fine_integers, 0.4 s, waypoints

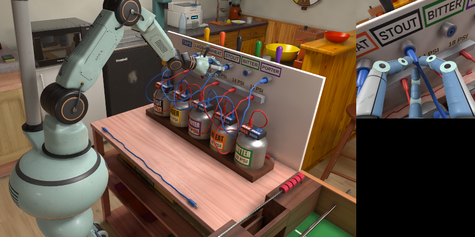R 731 -8 374, 93 -26 -28, -38 -62 -69, 15, tips 0 -15 147, 14 8 147, -14 8 147. Base. Camera -305 -945 844, 57 67 -47, 78 -63 3
73103,-826,37398,-19714,11628,-16604,1532,0,-1530,14665,1358,772,14679,-1373,836,14698,0,0,0

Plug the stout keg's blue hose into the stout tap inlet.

73513,-702,37579,-19716,11635,-16603,0,0,-1503,14684,544,305,14732,-577,352,14711,19,-2,-1
